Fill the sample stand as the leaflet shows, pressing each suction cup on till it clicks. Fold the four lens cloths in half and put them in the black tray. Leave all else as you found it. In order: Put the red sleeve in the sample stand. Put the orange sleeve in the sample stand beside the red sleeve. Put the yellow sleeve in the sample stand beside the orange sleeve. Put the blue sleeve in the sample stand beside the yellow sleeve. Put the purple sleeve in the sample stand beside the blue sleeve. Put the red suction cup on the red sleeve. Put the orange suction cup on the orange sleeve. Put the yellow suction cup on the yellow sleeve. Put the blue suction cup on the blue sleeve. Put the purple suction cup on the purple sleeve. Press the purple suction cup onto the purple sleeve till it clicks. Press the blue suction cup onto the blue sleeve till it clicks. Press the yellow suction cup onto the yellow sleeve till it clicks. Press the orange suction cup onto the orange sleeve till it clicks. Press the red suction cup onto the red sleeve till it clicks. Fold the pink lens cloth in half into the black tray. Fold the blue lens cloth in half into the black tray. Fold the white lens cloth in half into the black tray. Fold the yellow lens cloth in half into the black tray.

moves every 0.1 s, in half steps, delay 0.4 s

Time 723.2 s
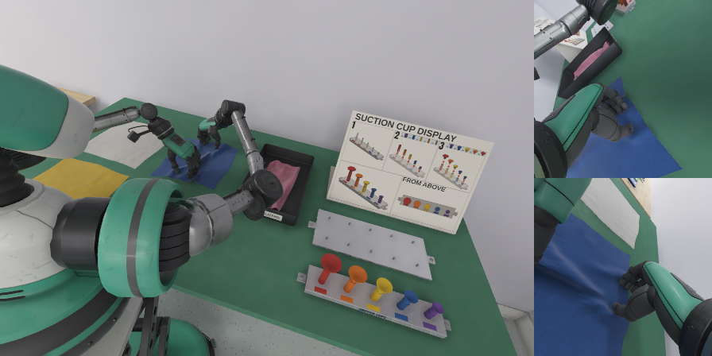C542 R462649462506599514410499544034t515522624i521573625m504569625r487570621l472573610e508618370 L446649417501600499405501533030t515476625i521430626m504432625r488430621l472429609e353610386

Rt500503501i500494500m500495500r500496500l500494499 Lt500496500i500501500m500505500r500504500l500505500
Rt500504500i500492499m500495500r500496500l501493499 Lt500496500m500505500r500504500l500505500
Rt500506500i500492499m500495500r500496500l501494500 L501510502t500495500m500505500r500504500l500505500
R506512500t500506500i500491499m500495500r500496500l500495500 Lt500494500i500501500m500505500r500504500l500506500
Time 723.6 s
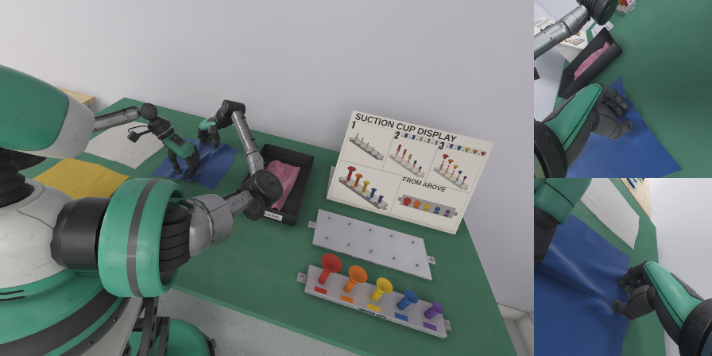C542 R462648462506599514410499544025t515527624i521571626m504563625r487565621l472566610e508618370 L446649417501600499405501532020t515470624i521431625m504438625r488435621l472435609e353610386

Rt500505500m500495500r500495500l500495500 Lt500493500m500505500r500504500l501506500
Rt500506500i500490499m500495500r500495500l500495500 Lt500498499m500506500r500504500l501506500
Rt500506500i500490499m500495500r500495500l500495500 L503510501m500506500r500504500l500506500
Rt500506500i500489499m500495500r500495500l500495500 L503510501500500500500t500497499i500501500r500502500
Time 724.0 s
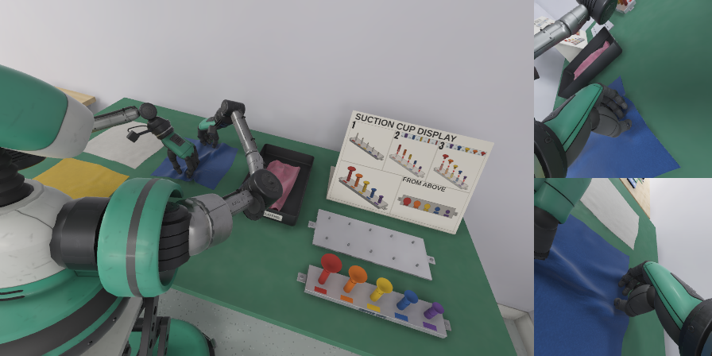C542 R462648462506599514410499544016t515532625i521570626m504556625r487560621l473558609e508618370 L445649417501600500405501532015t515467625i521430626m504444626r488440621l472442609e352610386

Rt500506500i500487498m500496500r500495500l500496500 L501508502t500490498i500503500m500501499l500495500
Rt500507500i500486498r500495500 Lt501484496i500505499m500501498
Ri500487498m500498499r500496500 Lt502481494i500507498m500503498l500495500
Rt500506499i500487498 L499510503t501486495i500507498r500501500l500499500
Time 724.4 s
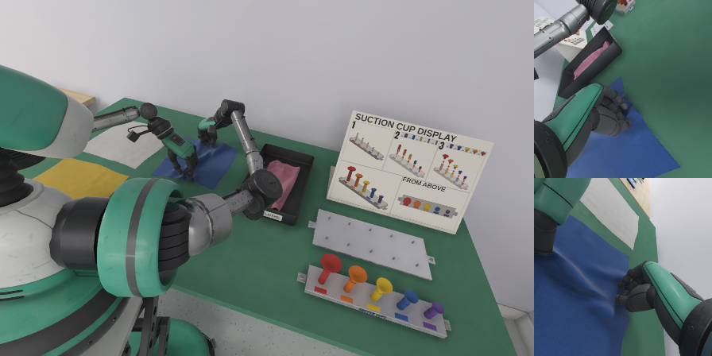C542 R461648462505599514410499544005t515539625i521568627m504550626r487554621l472552609e508618371 L445649417501600500405501533010t515466625i521432625m504450626r488445621l472449610e353610386

Ri500486498
Ri500486497
R506512498t500506498i499491497
Rt500511496i499491497m500495498
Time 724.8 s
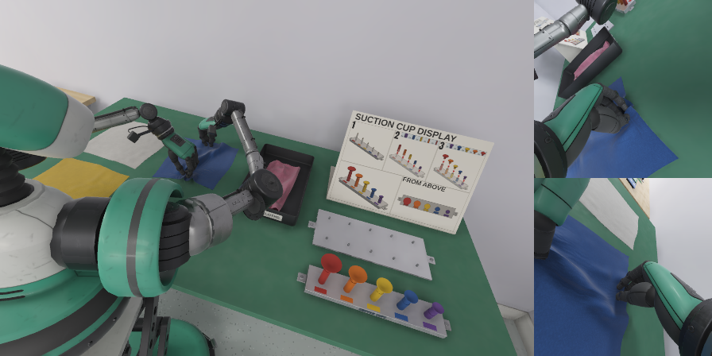C542 R462648462505599514410498544000t515543626i521563628m504549626r487548622l472549609e508618371 L446649417501600500405501532000t517454622i521437624m504449625r488446621l472444609e353610386

Rt501517494i499489496m500494497
R504510501t501518493i499490496
hold
R504510501
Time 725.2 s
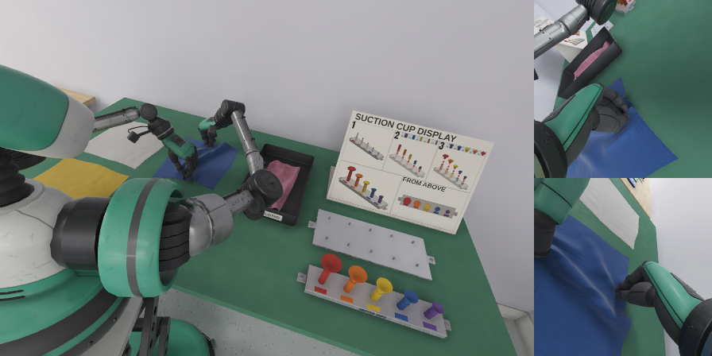C542 R462648462506599514410499544000t515545625i521553626m504549626r487547622l472549609e508618370 L446649416501600500405501533000t517454622i521438624m504449625r488447621l472444609e352610386

L499510503
R505512502
hold
hold
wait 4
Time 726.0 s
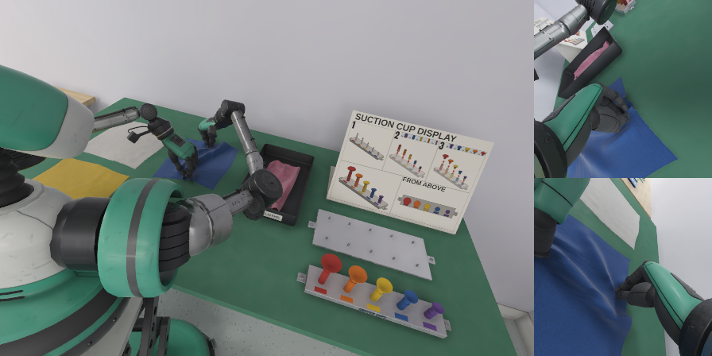C542 R462649462506599514410499544000t513545625i521551626m503548626r487547622l472549609e508618371 L446649416501600500405501532000t517454622i521438624m504449625r488447621l472444609e352610386

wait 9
R503504501t503514495i500497499m501496498r500501500l500502500
R506506500t502500499i500505500m500507500r500509501l498508501
R506502500t501481501i501517501m500520501r499518501l498518501
R506496500t502478500i501521500m500521500r500526501l501524500
R503492503t501478499i501521499m501517499r501518500l502518499
R501488504t500488499i499515498m501510499r501510499
R502490499i499505499l501504499
R504494499i499500500
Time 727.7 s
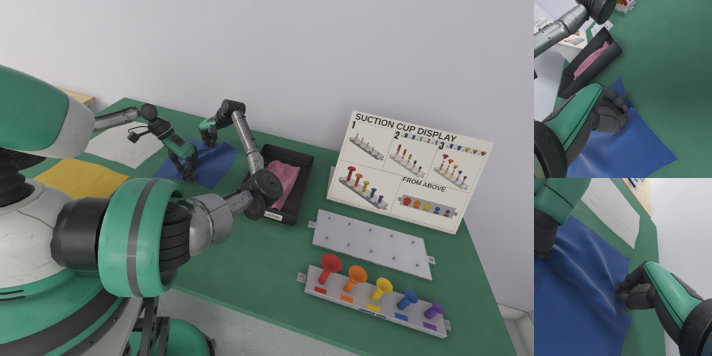C542 R462648461507599513410500544008t515536625i521558627m503561626r486561622l470562610e508617370 L446649416501600500405501532000t517454622i521438624m504449625r488447621l472444609e352610386

Rl500501500
R503498501499500503500
Ri500499500
R502500499
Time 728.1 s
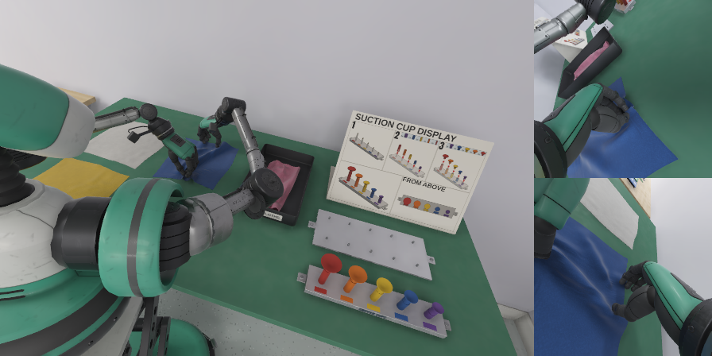C542 R463646462507599513410500544041t515520624i521576625m504574625r487575622l473576609e509617371 L446649416501600500405501533000t517454622i521438624m504450625r488447621l472444609e352610386

R502502499
R502502499
R502502499
R502504499
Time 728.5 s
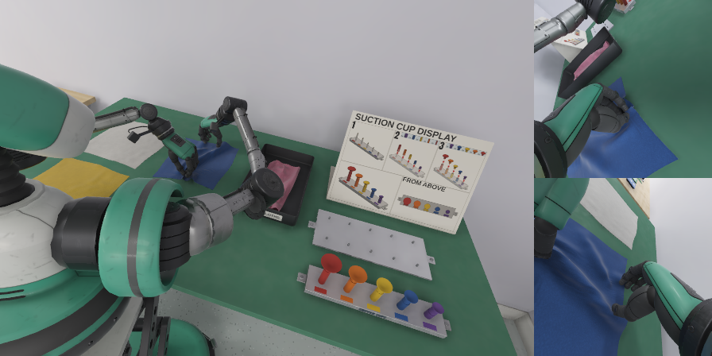C542 R463646461506599513410499544040t515519624i521575626m504575625r487575622l472577609e509617371 L446649416501600500405501533000t517454622i521438624m504450625r488447621l472444609e352610386

R501510502
R501512502
R500512500
R500508500
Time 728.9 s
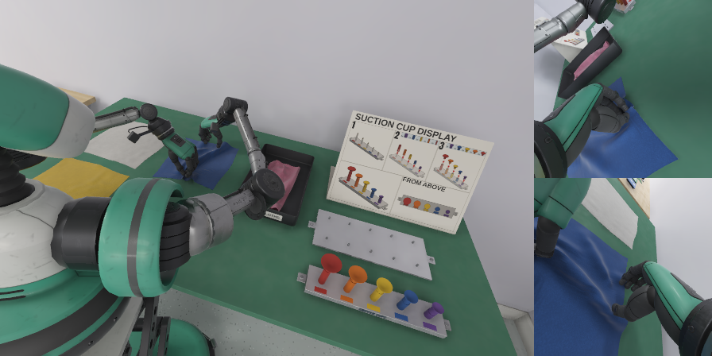C542 R464646461506599513410499544040t515519624i521574626m504575625r487575622l472577609e509617370 L446649416501600500405501533000t517454622i521438624m504450625r488447621l472444609e352610386

hold
hold
hold
hold
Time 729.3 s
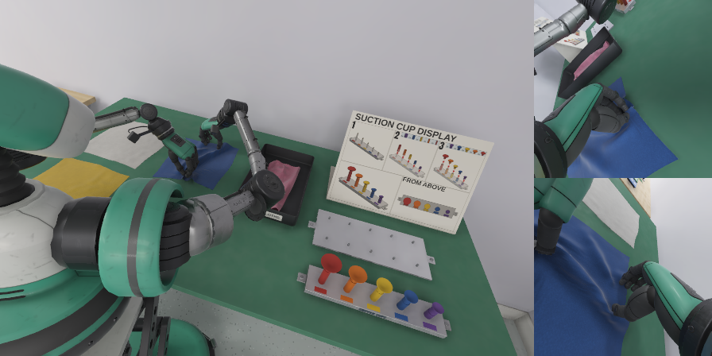C542 R464648461506599513410499544040t515519624i521574626m504575625r487575622l472577609e509617370 L446649416501600500405501533000t517454622i521438624m504450625r488447621l472444609e352610386

R501502502
R501504504
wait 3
R501504502
R501506502
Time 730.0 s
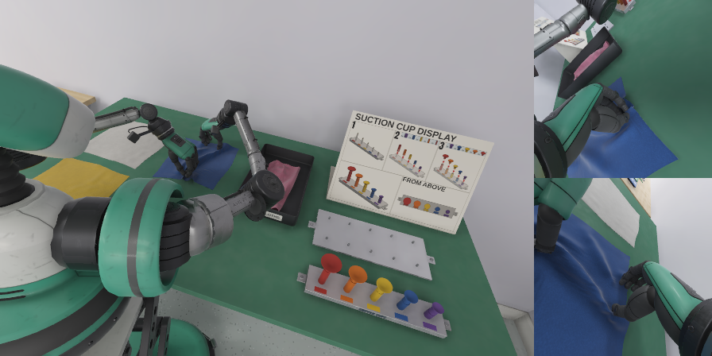C542 R464648461506599513410499544040t515519624i521574625m504575625r487575622l472577609e509618370 L446649416501600500405501533000t517454622i521438624m504450625r488447621l472444609e352610386

R501508502
R501510502
R501512502
Ri500501500
hold
hold
R501514504
hold
R501512502
Rt500501500
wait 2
R501514504
Ri500502501
Rt500502500
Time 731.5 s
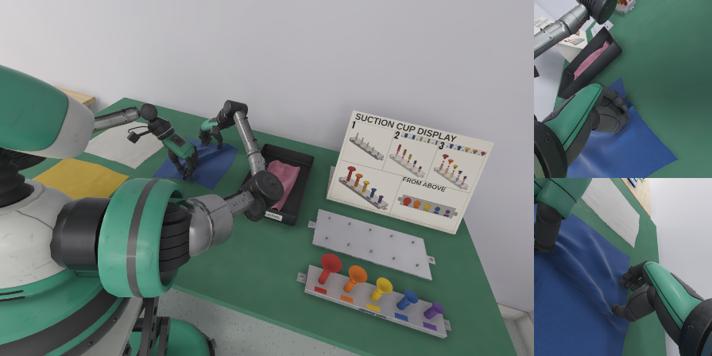C542 R464649461506599513410499544041t515519624i521574625m504575625r487575622l472577609e509618370 L446649416501600500405501532000t517454622i521438624m504449625r488447621l472444609e352610386

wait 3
Ri499503500
R503512501t500506500i500495500m500495500r500495500l500495500
R503512501500500500500
R501514504m500495500r500495500l500495500
Rt500506500i500493500m500495500r500495500l500495500
R501514502500500500500i500493500m500495500r500495500l500495500
Rt500507500i500492500m500494500r500495500l500495500
R503514501t500509499i500491499m500494500r500495500l500495500
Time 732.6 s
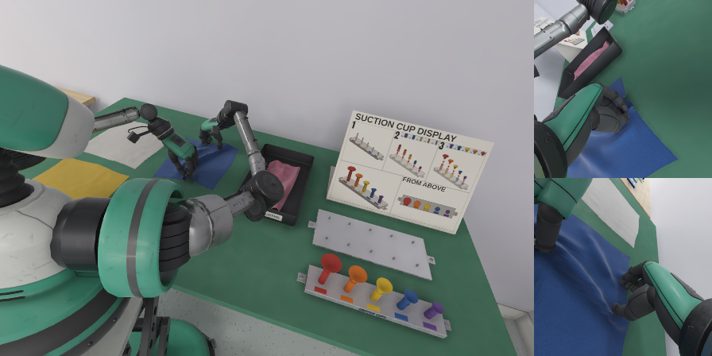C542 R464648461505599514410498544037t515520625i521573626m504571626r487571622l472573609e509618370 L446649416501600500405501532000t517454622i521438624m504449625r488447621l472444609e352610386

R503514501499500503500t500510499i500489499m500494500r500495500l500495500
Rt500508499i500489498m500494499r500495500l500495500
Rt500505500i500494499m500494500r500494500l500495500
R506514500499498498500t500505500i500495498m500495500r500494500l500495500
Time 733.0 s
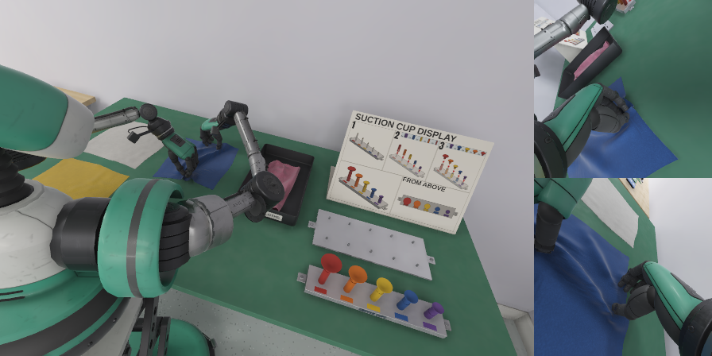C542 R464648461505599514410498544031t515521625i521569627m504565626r487565622l472567609e509618369 L446649416501600500405501532000t517454622i521438624m504449625r488447621l472444609e352610386

Rt500505500m500495500r500494500l501495500
Rt500506500m500494500r500494500l501495500
R501514502500500500500t500504500m500495500r500494500l500495500
Rt500505500m500494500r500494500l500495500
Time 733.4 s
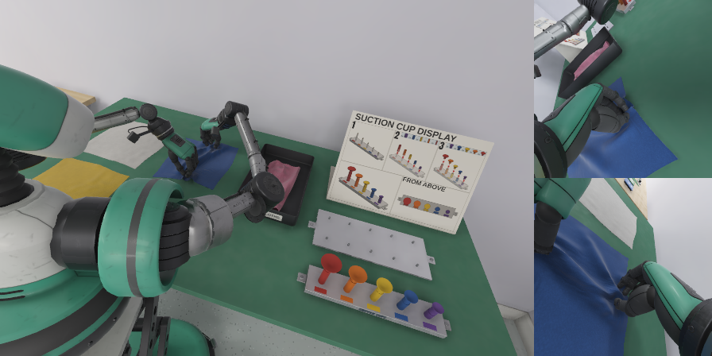C542 R463648462503599515411496544015t515531624i521566627m504557625r487559622l472561609e509618369 L446649416501600500405501532000t517454622i521438624m504449625r488447621l472444609e352610386

Rt500506500l500495500
Rt500507499
R499514503t500508498i500497500m501497499r500500499l500499500
Rt501514495i499493498m501495497
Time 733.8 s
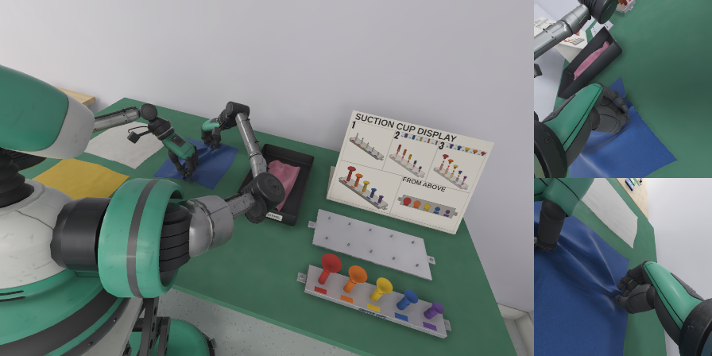C542 R464648461503599515410496544005t515536625i521562625m504550626r487551622l472554609e510618369 L446649416501600500405501532000t517454622i521438624m504450625r488447621l472444609e352610386

Rt502521492i499490497m501493496
R499512503l500499500
hold
hold
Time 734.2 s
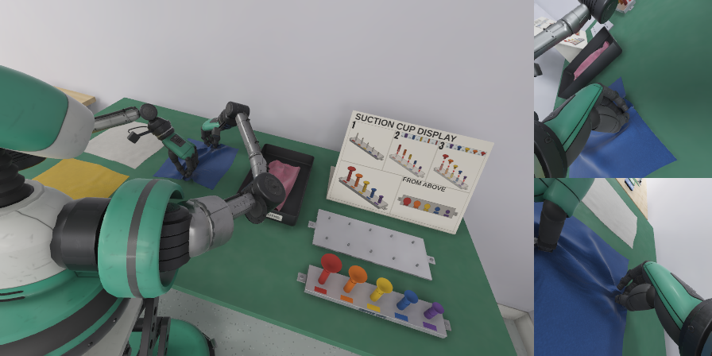C542 R464648461503599515410496544002t515537626i521561625m504548627r487547622l472549609e510618369 L446649416501600500405501532000t517454622i521438624m504450625r488447621l472444609e352610386

R497508503 L497506503
R499504503 L499502503
R499496503 L499494503499498503500
R498488501497500499500 L501486502
R498478501 L500478500498498501500l500501500
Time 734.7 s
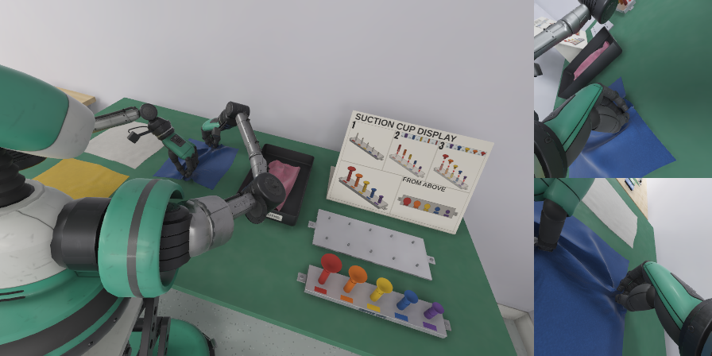C542 R464648461503599515410496544000t515539625i520556624m504549626r487548621l472549609e510619369 L446649416501600500405501532000t517454622i521438624m504450625r488447621l472444609e352610386

R499474498t500514495i500498499m500494497 L501472497500498500500
R501466496t500509497i501500500m500495498 L503466497500496500500
R501460496499498498500 L505460496
R501448497i500499500 L506450494
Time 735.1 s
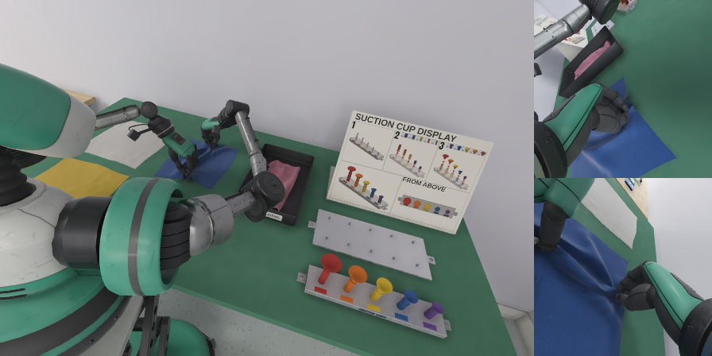C542 R464647462503599514410497544000t516540625i520556624m504549627r487548621l472549609e510618369 L446647417500600500405500532000t517453622i521438624m504449626r488447621l472444609e353609386

R501440496 L506440492
R500434494 L506434492
R500434494 L508430493e512460504
R501434496 L508432493e514458504
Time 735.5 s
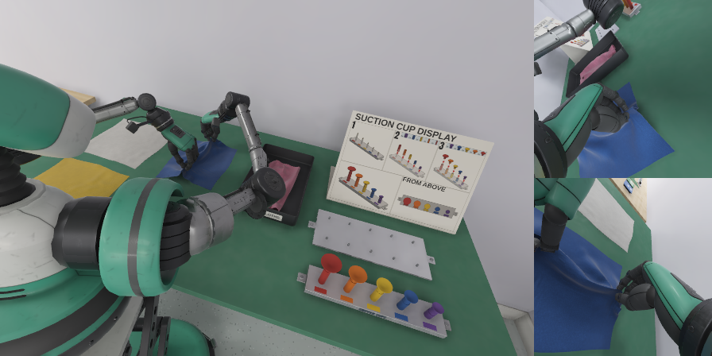C542 R464639461504599514410498543000t517541625i521558624m503548627r487548621l472549609e510615370 L446640416500600499405500530000t517453622i521438624m504449626r488447621l472445609e353607386

R501434496 L508432493e513460502
R501436496 L507434491
R501440496 L506438492
R501454496 L504454494
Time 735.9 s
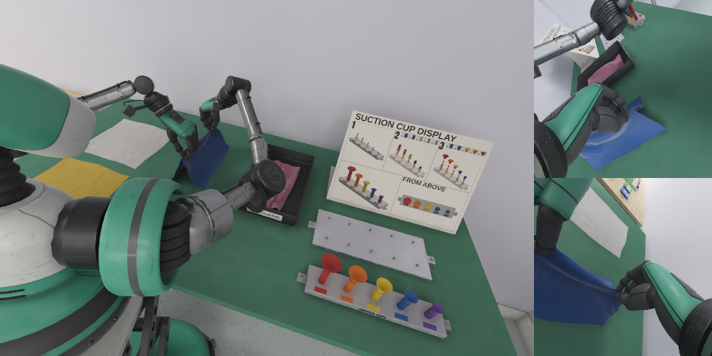C542 R464626460504599514410498543000t517541625i521558625m503548627r487548621l472549609e509611372 L448626415500600499405500530000t517453622i521438624m504450626r488447621l472445609e355600387

R499470496 L503470497
R500486500 L502486499
R500496500 L502494499
R500500500
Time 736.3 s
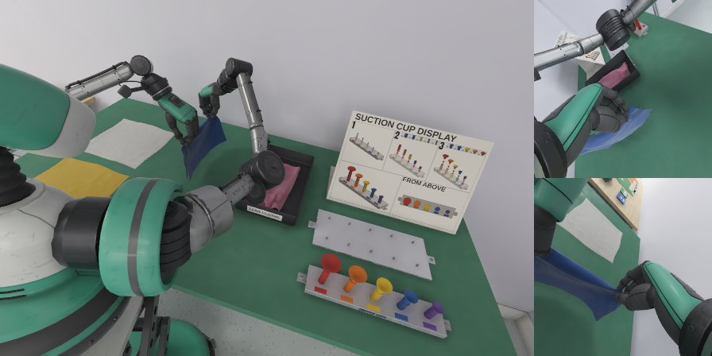C542 R464613459504599514410497543000t517541625i521558625m503548627r487548621l472549609e508605375 L449613414500600500405500530000t517453622i521438624m504450626r488447621l472445609e358593387

hold
hold
hold
hold
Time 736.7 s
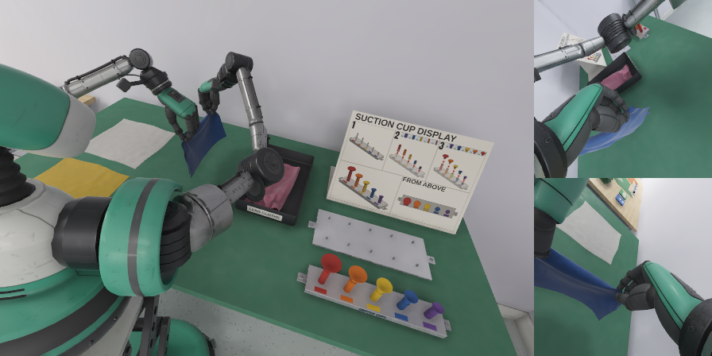C542 R464611459504599514410498543000t517541625i521558625m503548627r487548621l472549609e507603376 L450610413500600499405500530000t517453622i521438624m504450626r488447621l472445609e359590387

hold
hold
hold
R499498498
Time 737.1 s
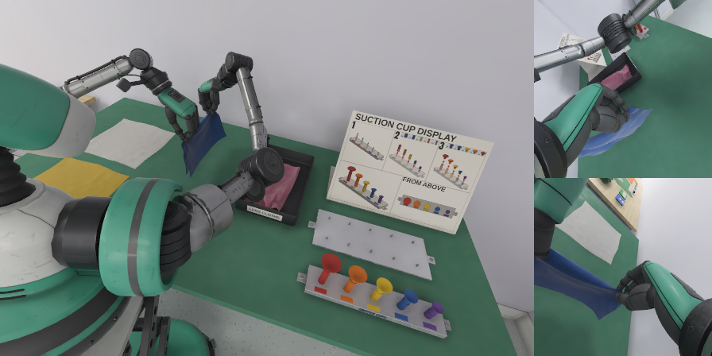C542 R464611459504599514410498543000t517541625i521558625m503548627r487548621l472549609e507603376 L450610413500600499405500530000t517453622i521438624m504450626r488447621l472445609e359590387

hold
hold
hold
hold
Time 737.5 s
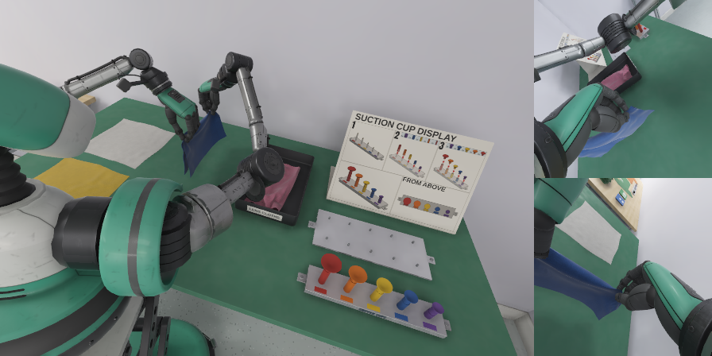C542 R464611459504599514410498543000t517541625i521558625m503548627r487548621l472549609e507603376 L450610413500600499405500530000t517453622i521438624m504450626r488447621l472445609e359590387

hold
hold
hold
hold
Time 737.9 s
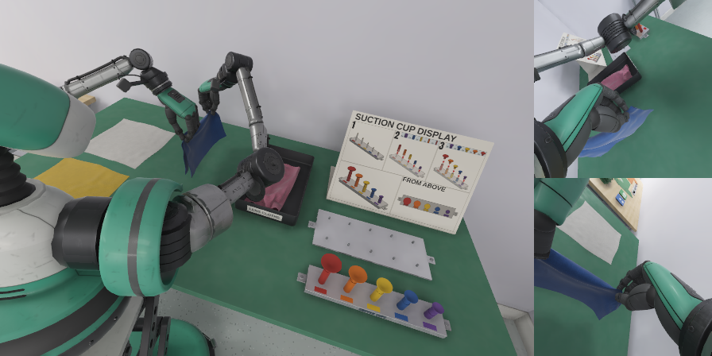C542 R464610459504599514410498543000t517541625i521558625m503548627r487548621l472549609e507603376 L450610413500600499405500530000t517453622i521438624m504450626r488447621l472445609e359590387

hold
hold
hold
hold
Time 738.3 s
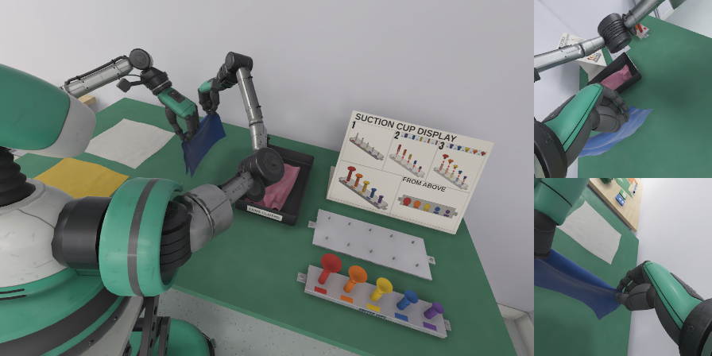C542 R464610459504599514410498543000t517541625i521558625m503548627r487548621l472549609e507603376 L450610413500600499405500530000t517453622i521438624m504450626r488447621l472445609e359590387

hold
hold
hold
R509498495 L507498495
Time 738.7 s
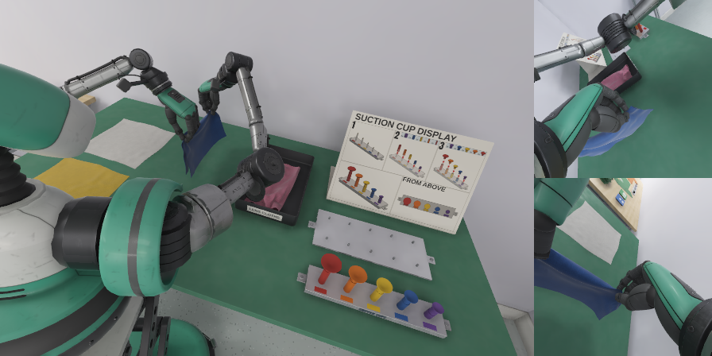C542 R464610459504599514410498543000t517541625i521558625m503548627r487548621l472549609e507603376 L450610413500600499405500530000t517453622i521438624m504450626r488447621l472445609e359590387

R520494491 L518494491
R537490485 L537490485e524472496
R548486479500502500500 L550486478e527454493
R556482474 L558484473e537448489
R560482472 L561482474e543452485
R561482474 L561482474502500499500e546452482
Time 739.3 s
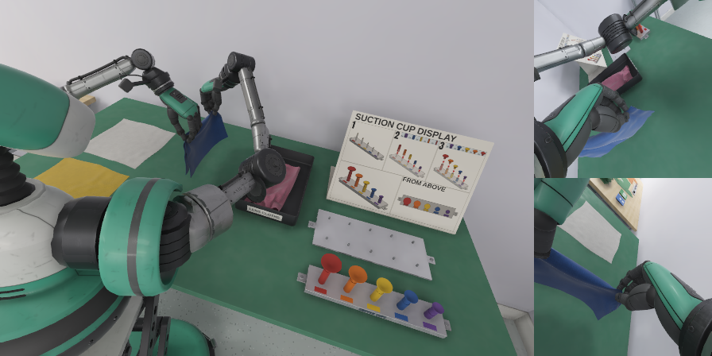C542 R467610458504599514410498543000t517541625i521558625m503548627r487548621l472549609e508603375 L452610412500600499405500530000t517453622i521438624m504450626r488447621l472445609e360590387

R561482474 L561482474e547454477
R559484475 L559482475e548462475
R555482476 L555484476e550466474
R543486483501500497500 L540488482e538478480
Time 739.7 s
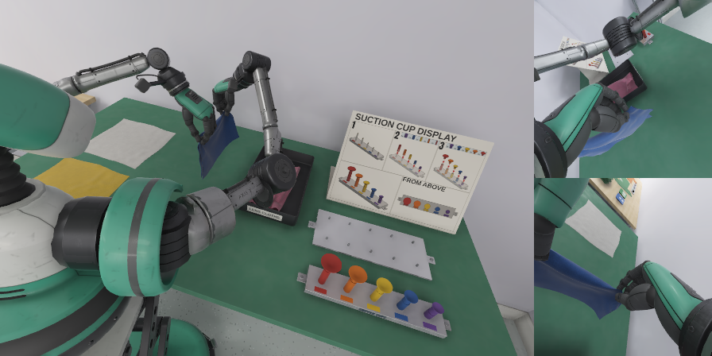C542 R479606453504599514410497544000t517541625i521558625m503548627r487548621l472549609e514602370 L464606407499600499405500530000t517453622i521438624m504450626r488447621l472445609e368580385

R526492489 L526492489e527492486
R511496494 L511496496e511500494
Le504500499
L500498500
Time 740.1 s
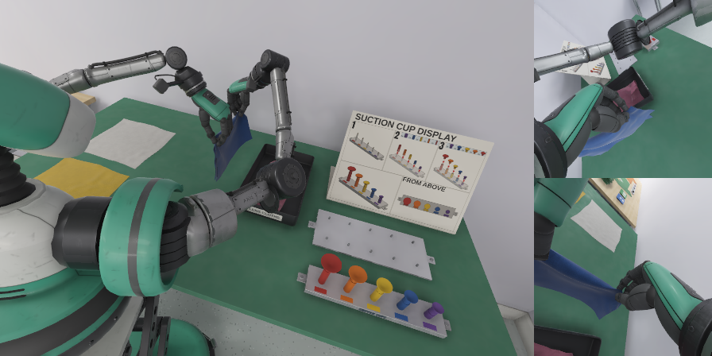C542 R491603448504599514410497544000t517541625i521558625m503548627r487548621l472549609e519601365 L476603402499600500405499530000t517453622i521438624m504450626r488447621l472445609e378572380

hold
hold
hold
hold
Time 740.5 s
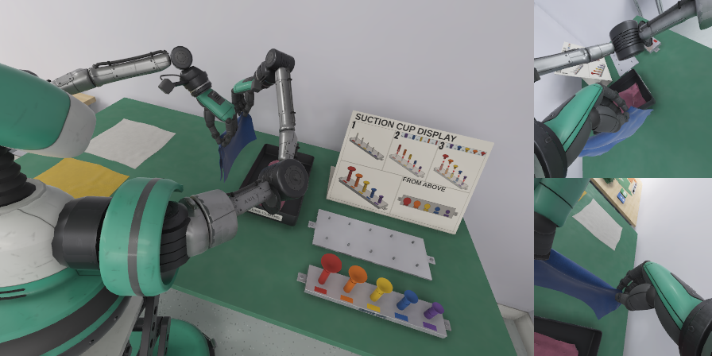C542 R493602447505599514410498544000t517541625i521558625m503548627r487548621l472549609e520601364 L478603401499600500405499530000t517453622i521438624m504450626r488447621l472445609e382571378

hold
hold
hold
B498496500
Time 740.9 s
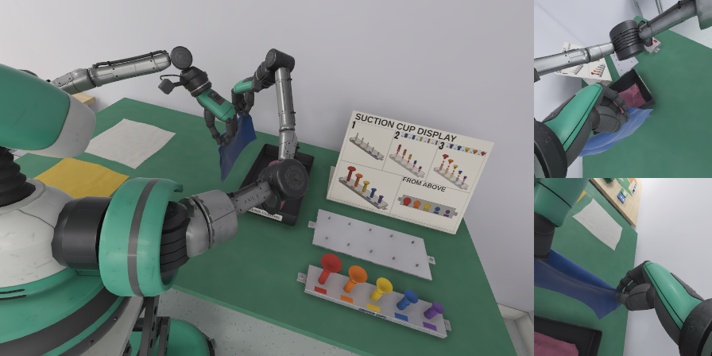C542 R493602447505599514410498544000t517541625i521558625m503548627r487548621l472549609e520600364 L478603401499600500405500530000t517453622i521438624m504450626r488447621l472445609e382571378

B496488500
B493479500
B490471500
B488464500
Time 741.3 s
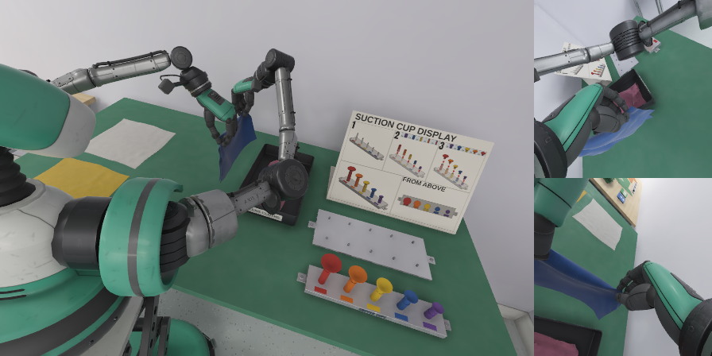C542 R493602447505599514410498544000t517541625i521558625m503548627r487548621l472549609e520600364 L478603401499600500405500530000t517453622i521438624m504450626r488447621l472445609e382571378

B486459501
B485456501
B484453500
B484453500
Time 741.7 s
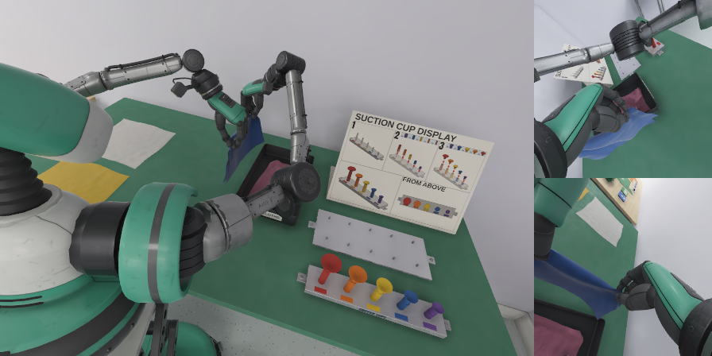C542 R502602444505599514410498544000t517541625i521558625m503548627r487548621l472549609e528600361 L488603398500600500405500530000t517453622i521438624m504450626r488447621l472445609e390571375

B484454500
B485458500
B487462500
B489469500
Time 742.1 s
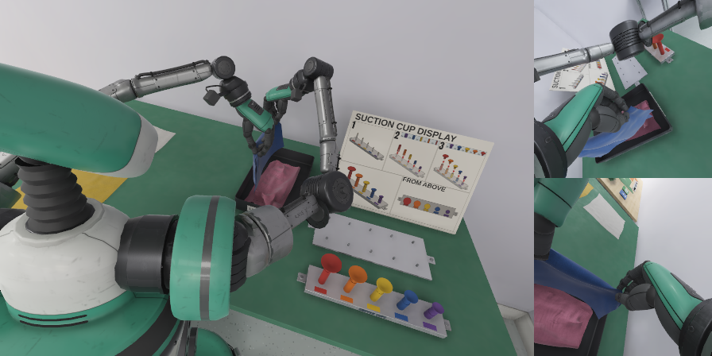C542 R521602438505599514410498544000t517541625i521558625m503548627r487548621l472549609e546600356 L506603392500600500405500530000t517453622i521438624m504450626r488447621l472445609e408571370

B492477500
B495486500
hold
hold
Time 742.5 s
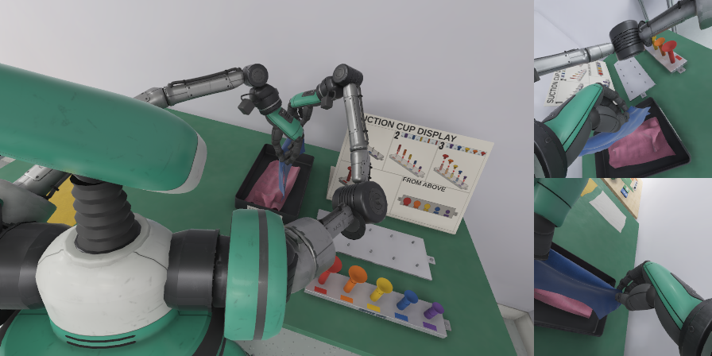C542 R538602432505599514410498544000t517541625i521558625m503548627r487548621l472549609e564600350 L524603387499600500405499530000t517453622i521438624m504450626r488447621l472445609e425571364

hold
hold
hold
hold
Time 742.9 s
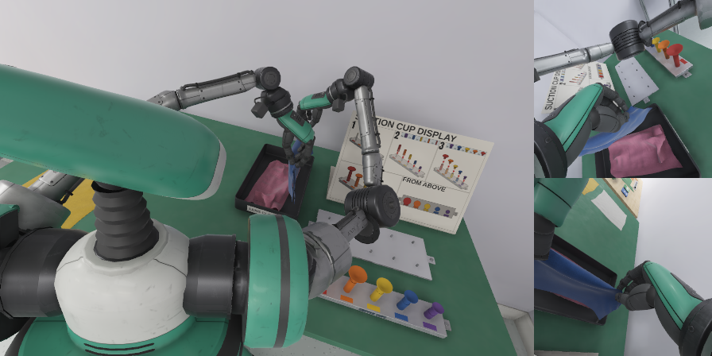C542 R543602431505599514410498544000t517541625i521558625m503548627r487548621l472549609e571600348 L529603385499600500405499530000t517453622i521438624m504450626r488447621l472445609e432571362

hold
hold
hold
hold
